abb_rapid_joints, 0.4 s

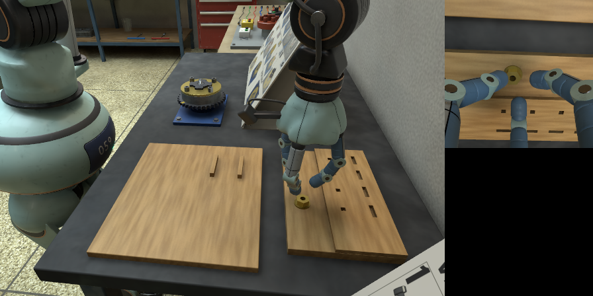R joints 22 39 83 4 52 -86, 518 -219 922, -1 1 -100, 47 88 0, 26, tips 0 -21 147, 18 11 146, -18 10 146. Torso joints 282. Base. Camera 443 -610 1246, -11 82 -57, 99 11 -3
MoveAbsJ [22.4,38.9,83.3,3.9,51.8,-86.5], vmax, fine, tool0;
g_MoveTo 26.2;
Set_thumb [0.0,-21.3,146.9];
Set_index [18.4,10.8,146.4];
Set_middle [-17.9,10.3,146.4];
Set_torso [282.1];
Set_base [0.0,0.0,0.0];

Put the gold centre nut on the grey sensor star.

MoveAbsJ [22.7,41.2,81.8,3.5,50.8,-84.9], vmax, fine, tool0;
g_MoveTo 26.5;
Set_thumb [0.0,-21.4,146.9];
Set_index [18.6,11.0,146.6];
Set_middle [-18.2,10.5,146.5];
Set_base [0.1,0.0,0.0];
